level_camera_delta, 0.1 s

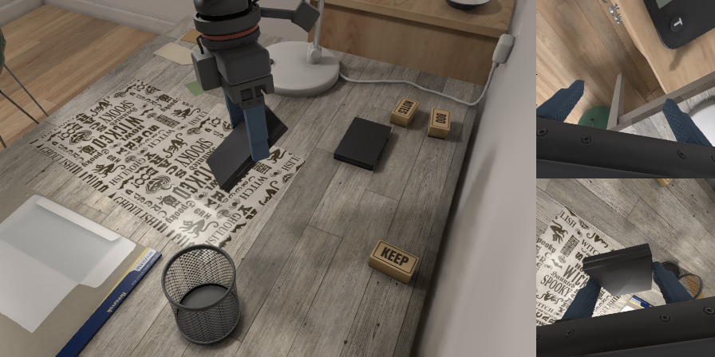R -29 347 404, 11 98 -16, 36 -19 -91, 72. L 63 373 1105, 0 100 0, 31 0 -95, 110. Camera 510, -1 73 69, 100 1 0

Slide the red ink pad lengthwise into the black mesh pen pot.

R481487489506512488490 L500500501500500500500
